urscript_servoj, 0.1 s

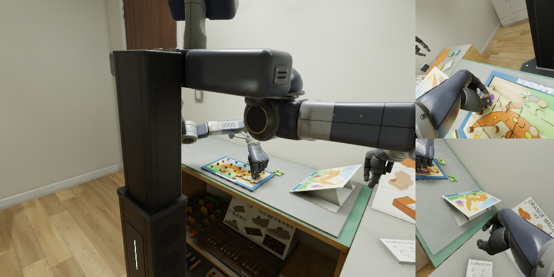R joints 101 98 -99 103 118 -45 -35, 403 -411 190, 3 2 -100, 91 42 4, 12, tips 15 28 125, 15 66 126, 6 44 74, -10 40 66, -21 39 60. L joints 19 49 -66 72 85 -89 -81, 417 -5 44, -4 -5 -100, 55 83 -7, 0, tips 15 -38 124, 16 -59 125, 7 -45 63, -10 -43 56, -22 -42 51. Torso joints 634. Base. Camera -398 -443 518, 71 63 -32, 68 -74 4
servoj([1.7650, 1.7145, -1.7289, 1.7963, 2.0568, -0.7853, -0.6130]) # right
rq_move(222) # right
set_thumb([0.015, 0.028, 0.125]) # right
set_index([0.015, 0.066, 0.126]) # right
set_middle([0.006, 0.044, 0.074]) # right
set_ring([-0.010, 0.040, 0.066]) # right
set_little([-0.021, 0.039, 0.060]) # right
servoj([0.3357, 0.8607, -1.1523, 1.2508, 1.4758, -1.5506, -1.4103]) # left
rq_move(255) # left
set_thumb([0.015, -0.038, 0.124]) # left
set_index([0.016, -0.059, 0.125]) # left
set_middle([0.007, -0.045, 0.063]) # left
set_ring([-0.010, -0.043, 0.056]) # left
set_little([-0.022, -0.042, 0.051]) # left
set_torso([0.634])
set_base([0.000, 0.000, 0.0000])

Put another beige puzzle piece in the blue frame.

rq_move(224) # right
set_thumb([0.015, 0.027, 0.125]) # right
set_middle([0.006, 0.043, 0.074]) # right
set_ring([-0.010, 0.040, 0.065]) # right
set_little([-0.021, 0.039, 0.059]) # right
servoj([0.3376, 0.8517, -1.1548, 1.2428, 1.4682, -1.5410, -1.4154]) # left
set_thumb([0.016, -0.053, 0.119]) # left
set_index([0.019, -0.044, 0.119]) # left
set_ring([-0.010, -0.044, 0.055]) # left
set_little([-0.021, -0.042, 0.051]) # left
set_base([0.000, 0.000, -0.0002])
